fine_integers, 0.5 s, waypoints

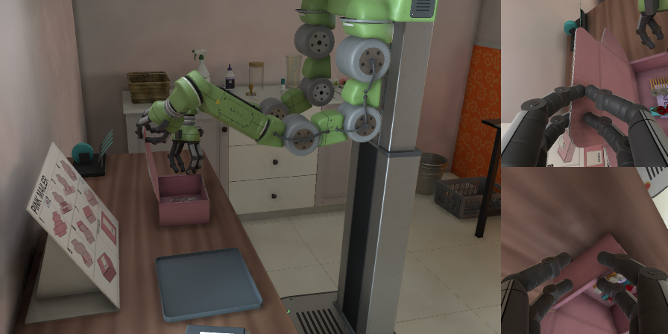R 529 -132 884, 7 26 -96, -77 63 11, 30, tips 18 -23 147, 18 23 146, -18 22 146, -18 -23 146. L 639 50 1072, 46 -64 -62, -80 -1 -59, 0, tips 19 7 146, 18 -6 146, -18 -14 148, -18 6 146. Base. Camera 621 1380 1475, -19 -91 -36, -98 20 2
52880,-13166,88422,-12358,26773,3023,3006,1829,-2318,14650,1842,2288,14607,-1842,2235,14646,-1842,-2284,14617,63937,4977,107160,17325,-21852,13575,0,1852,693,14626,1842,-616,14623,-1842,-1439,14821,-1842,609,14570,0,0,0

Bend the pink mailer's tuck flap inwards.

52757,-13185,87836,-12374,26866,2948,3021,1830,-2327,14648,1842,2323,14616,-1842,2572,14775,-1842,-2319,14626,61306,4843,104318,14523,-24291,20478,0,1852,428,14590,1842,-189,14380,-1842,-395,14467,-1842,293,14484,-16,30,3
